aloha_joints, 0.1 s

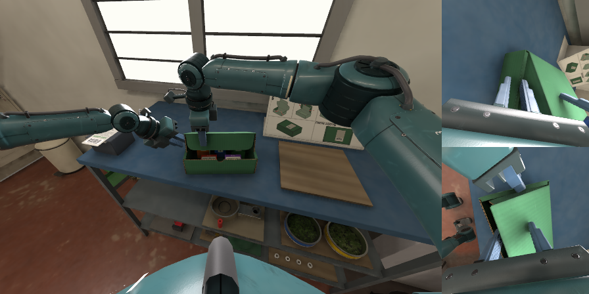R joints 104 1 -96 70 95 -85 -22, 519 55 955, 19 0 -98, 98 1 19, 51. L joints 101 51 -110 102 96 -34 57, 552 141 902, 44 -53 -72, 0 -81 59, 19. Torso joints 309. Base. Head 0 40. Camera 112 0 1247, 77 0 -64, 0 -100 0
[1.757, 0.898, -1.921, 1.783, 1.673, -0.589, 0.991, 0.18, 1.813, 0.021, -1.679, 1.228, 1.654, -1.490, -0.379, 0.46, 0.309, 0.000, 0.000, 0.000, -0.001, 0.700]

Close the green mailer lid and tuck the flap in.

[1.747, 0.879, -1.934, 1.771, 1.667, -0.598, 0.996, 0.17, 1.814, 0.054, -1.718, 1.356, 1.558, -1.418, -0.273, 0.45, 0.309, 0.000, 0.000, 0.000, -0.001, 0.700]
